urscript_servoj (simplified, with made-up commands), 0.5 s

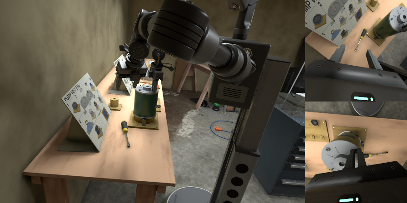R joints 108 1 -104 109 -72 13 164, 427 -8 218, 0 0 -100, -56 83 0, 9. L joints 124 62 -111 131 -59 5 -63, 476 284 318, 35 -35 -87, -71 -71 0, 65. Torso joints 847. Base. Camera 179 981 575, 23 -89 -39, -95 -29 10
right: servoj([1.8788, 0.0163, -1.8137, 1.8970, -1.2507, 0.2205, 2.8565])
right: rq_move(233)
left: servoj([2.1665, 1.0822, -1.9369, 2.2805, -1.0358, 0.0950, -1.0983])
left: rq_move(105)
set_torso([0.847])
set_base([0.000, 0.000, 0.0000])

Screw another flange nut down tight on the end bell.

right: servoj([1.8911, 0.0192, -1.8284, 1.9041, -1.2246, 0.2242, 2.7495])
right: rq_move(199)
set_base([0.000, 0.000, -0.0004])
